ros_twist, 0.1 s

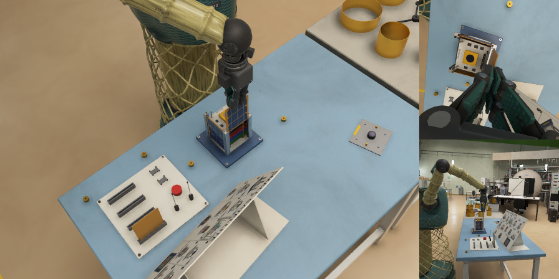R 665 -183 1127, 1 -1 -100, 98 18 1, 2. Base. Camera 1339 -562 2056, -53 22 -82, 49 87 -8

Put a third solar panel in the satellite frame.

twist: {linear: {x: 0.003, y: -0.003, z: -0.054}, angular: {x: 0.00, y: 0.00, z: 0.00}}
gripper: {position: 0.000}
cmd_vel: {linear: {x: 0.000, y: 0.000}, angular: {z: 0.00}}
